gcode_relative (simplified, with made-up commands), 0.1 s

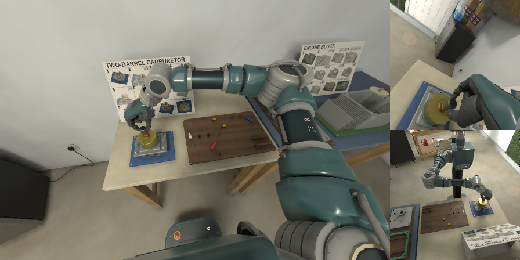R 474 129 154, 2 1 -100, 17 99 1, 9, tips 14 29 124, 19 63 126, 6 45 70, -10 42 62, -22 41 56. Base. Head -10 52. Camera 129 -15 546, 60 -11 -79, -17 -98 0

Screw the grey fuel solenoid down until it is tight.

G91 G1 X0.0 Y0.0 Z0.0 A0.0 B0.0 C0.0 S9.0
M100 (thumb) -2.6 -11.5 3.0
M100 (index) -1.8 11.4 3.0
